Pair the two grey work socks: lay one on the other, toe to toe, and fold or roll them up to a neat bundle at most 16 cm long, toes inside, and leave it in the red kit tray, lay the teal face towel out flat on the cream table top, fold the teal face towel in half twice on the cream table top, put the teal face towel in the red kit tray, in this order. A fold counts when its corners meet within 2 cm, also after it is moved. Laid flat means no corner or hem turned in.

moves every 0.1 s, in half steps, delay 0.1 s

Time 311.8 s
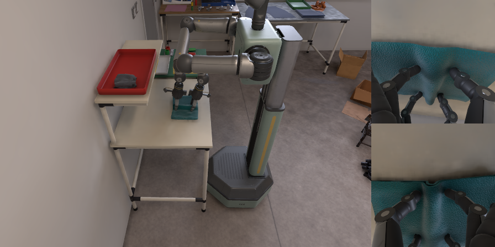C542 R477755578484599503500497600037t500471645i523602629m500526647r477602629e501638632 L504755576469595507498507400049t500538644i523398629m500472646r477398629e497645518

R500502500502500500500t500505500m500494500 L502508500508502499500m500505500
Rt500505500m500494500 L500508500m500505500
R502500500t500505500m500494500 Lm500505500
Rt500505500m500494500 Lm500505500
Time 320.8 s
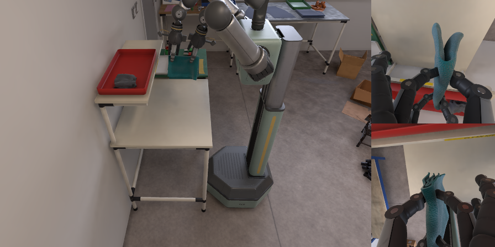C542 R477650553480597484500516599005t500486645i523577645m500508647r477577645e529576629 L504650555469594513492511401005t500529644i523422645m500506643r477415643e535571472

R455418468495500507500 L457418470494498505500e547474492
R430440484493498509500 L430440482493496507500e536472519
R409456494491496511500 L407456496493496511500e516478539
R396468503489496511500 L394468506491496513500m500527479e493488553
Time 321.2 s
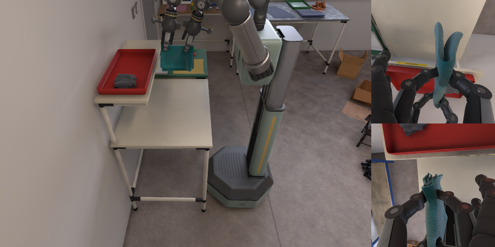C542 R465633547475595480498520598005t500485645i523577645m500508647r477577645e530574619 L492634549465593509494507400005t500529644i523422645m500506643r477415643e542566474

R388474506489498513500 L388476508489496513500e480494562
R386478506489498515500 L386480508489496515500e476498566
R392482506490496519500 L390484508492496519500e476504562
R396488505490496525500 L396490505490494525500e475508558
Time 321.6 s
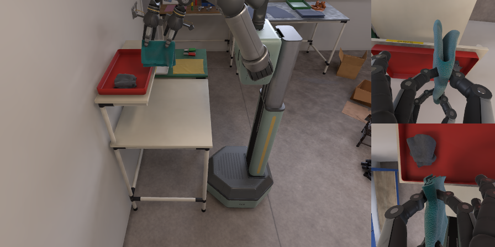C542 R440628548468591473494527596005t500485645i523577645m500508646r477577645e525579611 L467629550457590501496500400005t500529644i523422645m500506643r477415643e538565487

R400494505491494529500 L400496507491492531500e473512555
R404502507489494535500m500464476 L403504511491492537500e471516551
R406512509488492539500 L407514511490492539500e464524545
R417524510487492537500 L417526512489492537500
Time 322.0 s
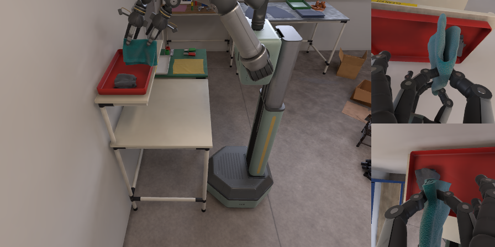C542 R418628549450579465484531594005t500485645i523577645m500508646r477577645e518586615 L444629551438578492503493400005t500529644i523422645m500507643r477415643e532568498

R430536508487492531500 L429538515491492531500
R451546513488492519500 L449550517492492521500
R468552519491494509500 L468556523493492511500
R485556530494496501500 L485560534496496500500
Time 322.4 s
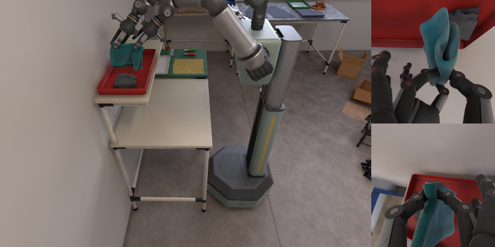C542 R403636552439566456473534590005t500485645i523577645m500507646r477577645e512595624 L429637553426565483511487402005t500529644i523422645m500507643r477415643e525575509

R496558543497498492500 L498560544499500492500
R503550554505504488500 L505552554503504488500
R505544560511508487500 L508546562509508485500e481530532
R506540564515512487500 L510540563515514487500e481526514
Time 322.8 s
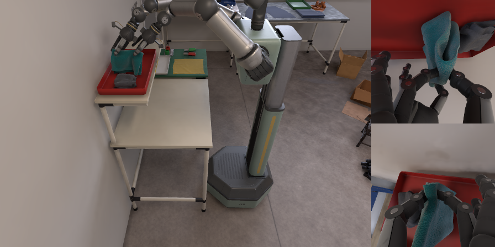C542 R401648562443570457476535590005t500485645i523577645m500507646r477577645e511599629 L428650564430570484509486401005t500529644i523422645m500507643r477415643e520582518

R506538562519514486500 L510538563519518488500e478526496
R505538560527518487500 L508536562523520490500e472526480
R503538560531520491500 L507538560527524491500e467528467
R505538558536522495500 L507536558530526493500e468530457
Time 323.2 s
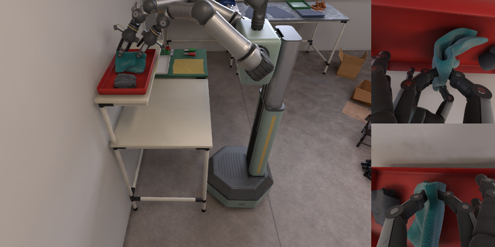C542 R402658577446581476489522597005t500485645i523577645m500508646r477577645e511597625 L429658579436576504495501400005t500529644i523422645m500506643r477415643e515587514

R505532552534522497500e489512449 L509532551528524495500
R505516530522514498500e486518461 L507518530518514498500
R505506510e490512477 L505504510
Re495508486
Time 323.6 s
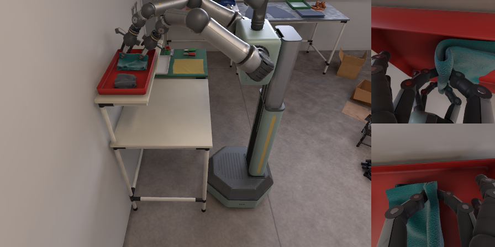C542 R402664586447585498502503600005t500486645i523577645m500508647r477577645e510598619 L430664588440576524483517403005t500529644i523422645m500506643r477415643e511590508

hold
hold
hold
R503510512510508499500 L503508512510508501500
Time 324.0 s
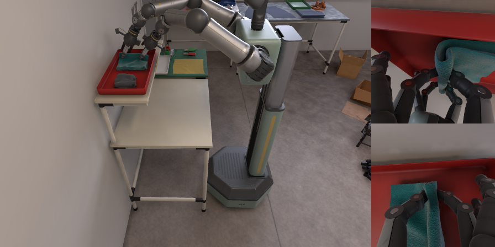C542 R403664586447585498502503600005t500486645i523577645m500508647r477577645e510599619 L430664588440576524483517403005t500529644i523422645m500506643r477415643e511590508

R504518526520514500500e487524465 L506518526516514501500
R504516522518510500500e483528471 L506516520514512499500
R503510514512506499500m500463475e490524481 L503508512510508499500m500528478
R503502508 L505504508
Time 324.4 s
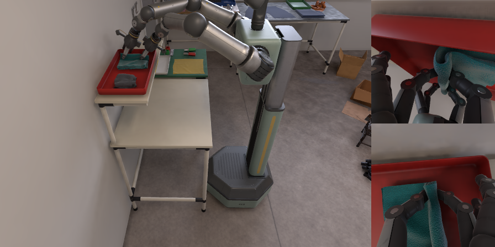C542 R403667591448585511508492599005t500486645i523577645m500508647r477577645e508602614 L430667592442573535476526406005t500529644i523422645m500506644r477415643e508594503

hold
hold
hold
hold
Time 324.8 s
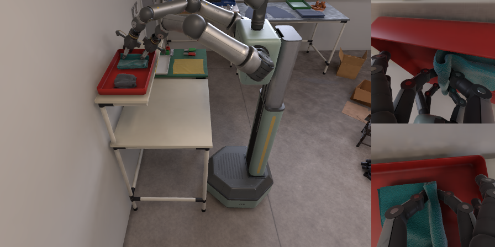C542 R403667591448585512509491599005t500486645i523577645m500508647r477577645e508602614 L431667593442573536475526407005t500529644i523422645m500506644r477415643e508594503

R504498502t500523488i500502500m500465477r500501500 L502498500t500478492i500499499m500525480r500499499
R504498504t500510495i500510495m500482489r500509496 L502496500t500487496i500490495m500506493r500493495
R505494506t500492499i500515492m500508498r500515492 L504492500t500499500i500486492m500477502r500487491
R505492508t500483500i500518489m500521499r500518489 L504490500t500506501i500482489m500467503r500488491
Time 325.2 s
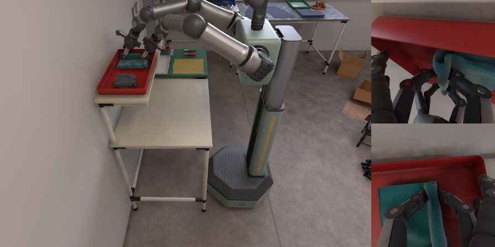C542 R403667592448585512509491599008t500485644i523585641m500510646r477585642e508602615 L430667593442573536475526407010t500527644i523415642m500500644r477410639e508594503

R505488510t500481501i500514490m500522500r500516489 L504490502t500509501i500487491m500462502r500489491
R507488509t500484500i500511492m500519500r500512491 L504486502t500508501i500488491r500492494
R511480509t500493500i500507494m500507500 L508478501t500504501m500489500
R513468509t500499500i500504497m500501500 L512470501m500499500
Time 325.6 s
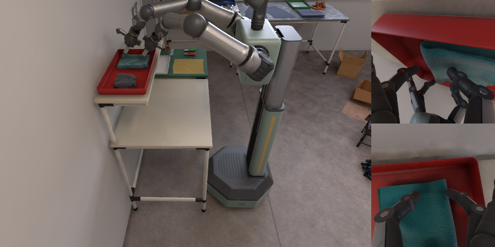C542 R403664594448585512509491599047t500467645i523602630m500532646r477602630e509600616 L431664594442573537475526407052t500535645i523399631m500465646r477398630e509593503

R517456507m500498500 L516458503
R520452504i500502498 L518450502
R518458502i500501499 L516458501
R512472503 L512472501
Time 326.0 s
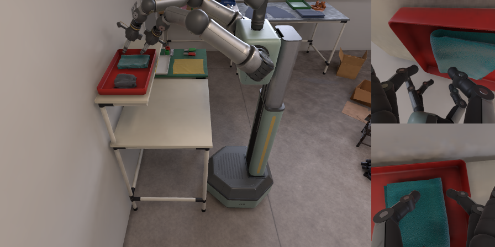C542 R407655595448584512509491599045t500468645i523602630m500531646r477603629e512595618 L434655594442573537474526407051t500535645i523397629m500467646r477397629e511589503

R506486499i500502498 L504486500
R502496500i500502498
hold
hold
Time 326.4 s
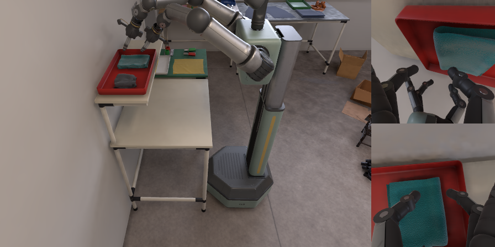C542 R407653595448585512509491599044t500468645i523601631m500531646r477603629e512594617 L434653595442573537475527407051t500535645i523397629m500467646r477397629e512588503

hold
hold
R506498499 L504496500
L504496500
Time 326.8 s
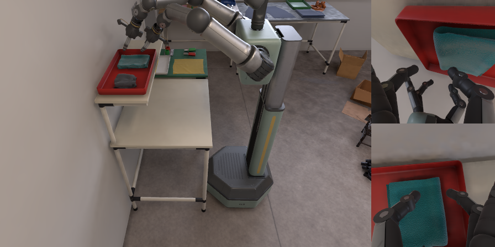C542 R407653595448585512509491599044t500468645i523601631m500531646r477603629e513594618 L435653595442573537475526407051t500535645i523397629m500467646r477397629e512588503

hold
hold
R507494507 L505498486t500502499m500498500e503496490
R509490515 L507496469t500505499m500495500
R511482527 L511490445t500508500m500491500
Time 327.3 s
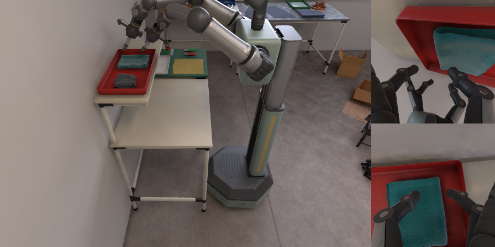C542 R407653597448585512509491599044t500468645i523601631m500531646r477603629e513593619 L435653593442573536475526407052t500536645i523397629m500466646r477397629e513587500

R513476537 L515488424t500508500
R520472546 L512488409496502498500e513490424
R529470552 L507488401490506497500t500501500m500499500e520488432
R545470554 L498490408477512492500t500503500m500497500e519486466
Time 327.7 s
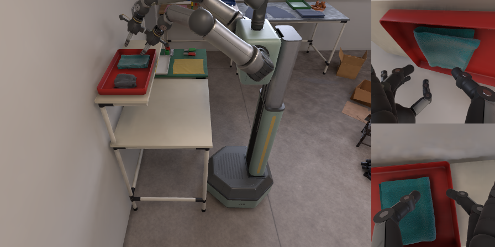C542 R410648605448585512509491599044t500468645i523601631m500531646r477603629e517589628 L437651576443574536474525407068t500543645i523397629m500458646r477397629e516584484

R561472555 L487496419463518485500t500506500m500494500e511484513
R577472555 L472498430448526481500t500510500m500491500e504482566
R587474552 L462498441440532481500t500501500m500499500
R585478546 L458500454441540487500t500502500m500499500e486510616
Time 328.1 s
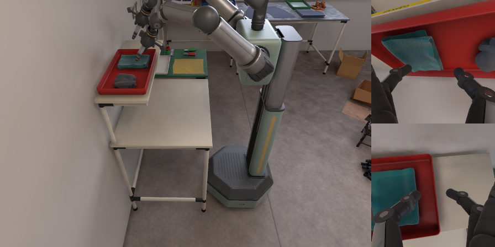C542 R424642616448584512509491599044t500468645i523601631m500531646r477603629e528583646 L432651558457588519459500409080t500549645i523397629m500452646r477397629e518580494

R578482535 L457502468447548495500t500504500m500497500e477532599
R570484520 L452510476456556502500t500508500m500492500e470544571
R563486510 L450514482465564509500t500511500m500489500e467544539
R561486505e542480518 L449516487467568511500t500512500m500489500e470546521
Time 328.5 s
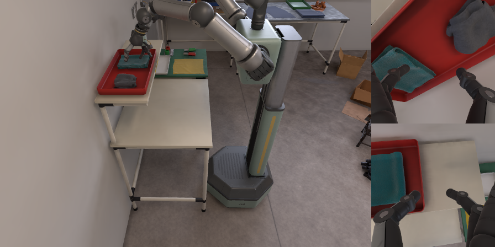C542 R440639624448584512509492599044t500468645i523601631m500531646r477603629e539581658 L422653552462592501429471436088t500553645i523397629m500448647r477397629e513587508

R559488505502502500500e543478514 L449514491469568513500t500510500m500491500e473542516
R557488509e536488519 L455512494471564513500e477536512
R551492509e526498520 L461510495473558511500e481534508
R537492507e517500514 L470508497481542508500e484526505
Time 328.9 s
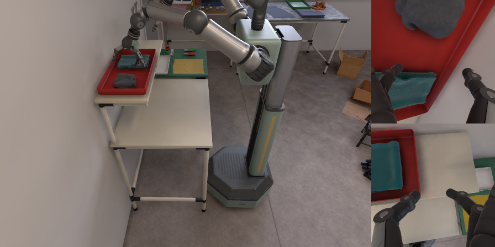C542 R452636625447584513510491599044t500468645i523601631m500531646r477603629e548578663 L411656550454589501412455485108t500563645i523397629m500438647r477397629e509594510

R522496502e509500505 L482504496488526505500e490518503
L491502495494514505500
R506498495
hold
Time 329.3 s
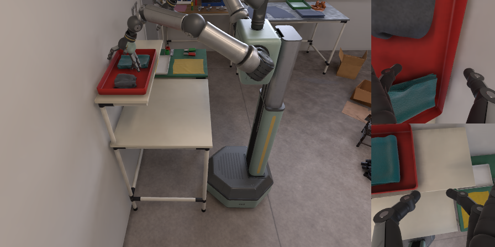C542 R456636626448584513510491599044t500468645i523601631m500531646r477603629e550578664 L407657549452587502413452504110t500565645i523397629m500437647r477397629e508596509

hold
hold
hold
R500498498
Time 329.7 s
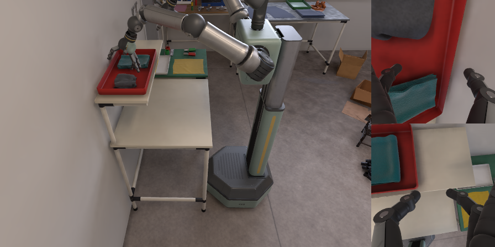C542 R456636626448584513510491599044t500468645i523601631m500531646r477603629e550578664 L407657549451587502413451504110t500565645i523397629m500437647r477397629e508595509

R500498496
hold
hold
hold
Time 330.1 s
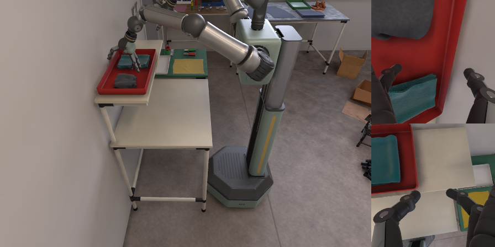C542 R456636626448584513510491599044t500468645i523601631m500531646r477603629e550578664 L407657549451587502413451504110t500565645i523397629m500437647r477397629e508595509

L512490495
L523480490
L541464484
L558452479
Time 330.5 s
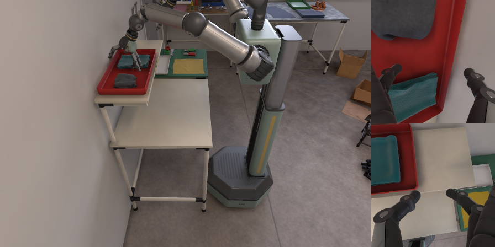C542 R456636626448584513510491599044t500468645i523601631m500531646r477603629e550578664 L411653548451587502413451504110t500565645i523397629m500437647r477397629e510591504

L574448469
L587452460
L600462447
L607474438
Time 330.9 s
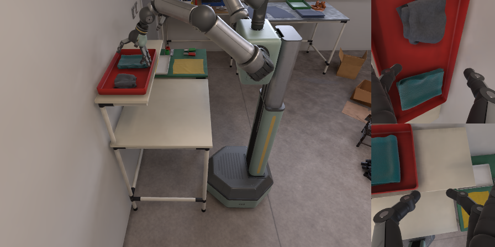C542 R456636626448584513510491599044t500468645i523601631m500531646r477603629e550578664 L429643540451587502413451504110t500565645i523397629m500437647r477397629e518581487

L612480430
L614484427e559482402
L608486432e569478417
L597488439e570480433
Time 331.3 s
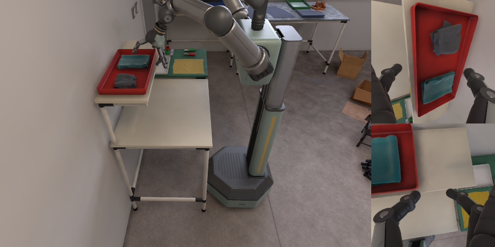C542 R456636626448584513510491599044t500468645i523601631m500531646r477603629e550578664 L452639526450587502413450504110t500565645i523397629m500437647r477397629e532576465

L572492457e550490453
L548496474
L521498488
hold
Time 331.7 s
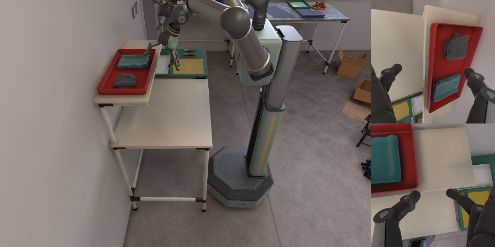C542 R456636626448584513510491599044t500468645i523601631m500531646r477603629e549578663 L463638519451587503413451504110t500565645i523397629m500437647r477397629e541575456

L500500500500498498500
hold
hold
hold
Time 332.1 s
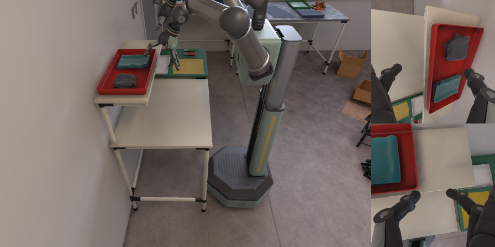C542 R456636626448584513510491599044t500468645i523601631m500531646r477603629e550578663 L463638519452588502413452503110t500565645i523397629m500437647r477397629e540574457

hold
hold
hold
hold
hold
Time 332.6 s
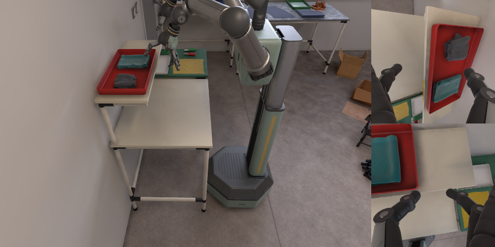C542 R456636626448584513510491599044t500468645i523601631m500531646r477603629e549578663 L463638519452588502413452503110t500565645i523397629m500437647r477397629e540574457

hold
hold
hold
hold
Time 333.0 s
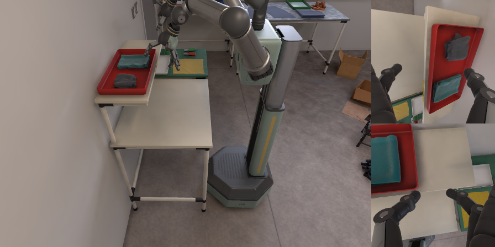C542 R456636626448584513510491599044t500468645i523601631m500531646r477603629e550578663 L463638519452588502413452503110t500565645i523397629m500437647r477397629e540574457

hold
hold
hold
hold
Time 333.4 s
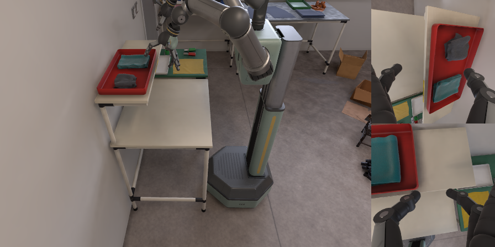C542 R456636626448584513510491599044t500468645i523601631m500531646r477603629e550578663 L463638519452588502413452503110t500565645i523397629m500437647r477397629e540574457

done
